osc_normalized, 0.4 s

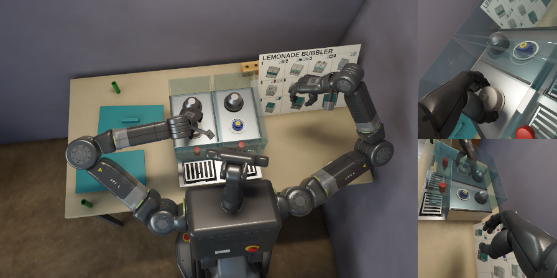R 438 -307 302, -4 -6 -100, 57 82 -7, 29, tips 15 25 124, 24 69 126, 7 69 126, -10 40 66, -22 39 59. L 425 87 191, -5 3 -100, -91 42 6, 63, tips 14 -8 125, 23 -85 126, 7 -85 125, -10 -41 60, -21 -39 54. Base. Camera -74 97 1343, 36 -5 -93, -12 -99 1

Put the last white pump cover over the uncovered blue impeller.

[0.008, -0.131, -0.076, 0.003, 0.002, 0.014, -0.31, -0.001, -0.118, 0.000, 0.000, 0.114, 0.000, 0.000, 0.112, 0.000, 0.000, 0.000, 0.000, 0.000, 0.000, 0.000, 0.002, 0.019, 0.236, 0.000, 0.000, 0.000, -0.06, 0.004, -0.049, 0.000, -0.001, 0.051, 0.000, 0.000, 0.051, 0.000, 0.001, 0.000, 0.019, -0.002, 0.001, 0.022, 0.000, 0.000, 0.000]
